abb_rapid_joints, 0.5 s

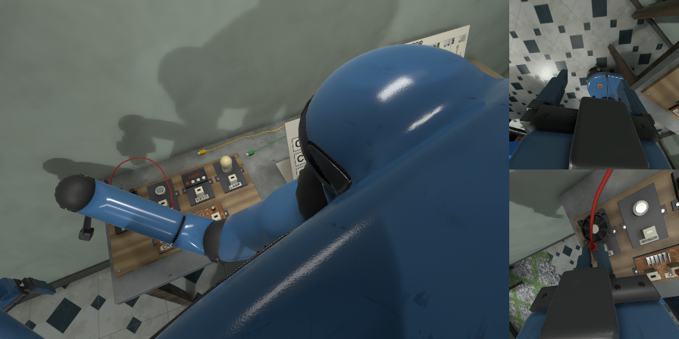R joints -28 24 94 -17 -98 64, 593 -12 142, 41 -10 -91, -61 -77 -19, 15. L joints 9 19 95 0 -114 -9, 530 287 91, 0 0 -100, 0 -100 0, 94. Torso joints 686. Base. Head -49 58. Camera 76 -52 798, 35 -40 -84, -75 -66 0
T_ROB_R: MoveAbsJ [-28.2,23.5,93.7,-16.6,-97.9,63.6], vmax, fine, tool0;
T_ROB_R: g_MoveTo 14.9;
T_ROB_L: MoveAbsJ [9.0,18.7,95.4,0.0,-114.1,-9.0], vmax, fine, tool0;
T_ROB_L: g_MoveTo 94.0;
Set_torso [685.9];
Set_base [0.0,0.0,0.0];
Set_head [-48.9,57.5];

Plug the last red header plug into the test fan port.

T_ROB_R: MoveAbsJ [-35.2,18.9,89.4,-28.8,-89.5,57.0], vmax, fine, tool0;
T_ROB_R: g_MoveTo 0.0;
Set_base [-0.1,0.0,0.0];
